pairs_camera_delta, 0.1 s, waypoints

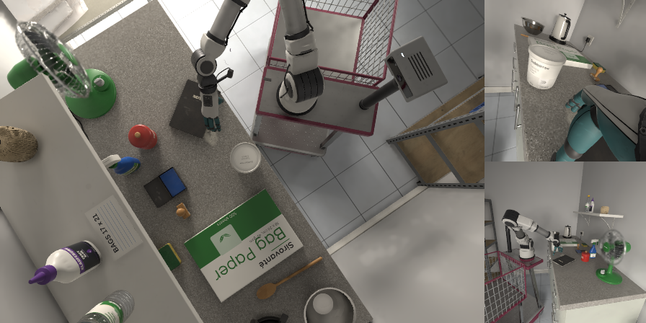R -89 -185 1093, 18 13 97, -14 99 -10, 96, tips 15 -12 123, 21 106 124, 4 106 125, -13 107 122. Camera 1131, 0 -8 -100

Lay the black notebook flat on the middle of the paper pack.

position x=-3 y=-2 z=+5 rotation rx=+0.2 ry=-0.6 rz=+0.4 thumb thumb_x=+0 thumb_y=+0 thumb_z=+0
